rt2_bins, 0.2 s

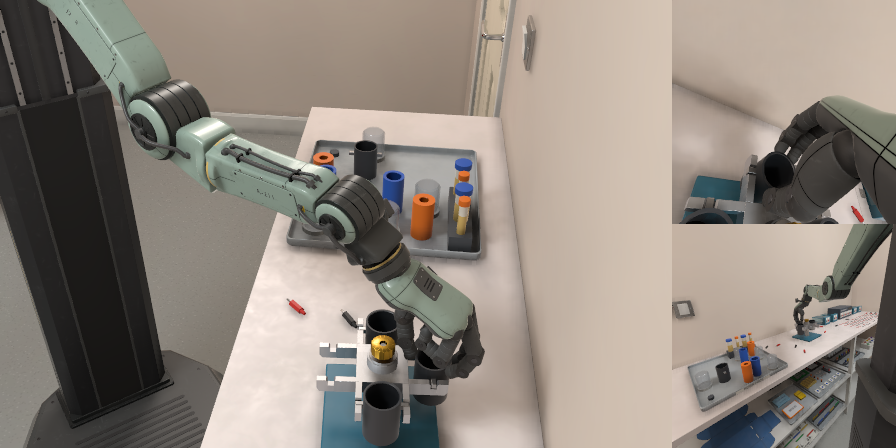R 778 283 126, 0 0 -100, 84 55 1, 44, tips 19 23 149, 31 87 150, 8 86 150, -13 52 67. Base. Camera 1317 -233 883, -68 44 -58, 54 84 0

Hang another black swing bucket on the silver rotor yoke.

0 128 128 128 128 128 128 151 127 116 130 128 135 129 129 134 130 128 128 128 128 128 128
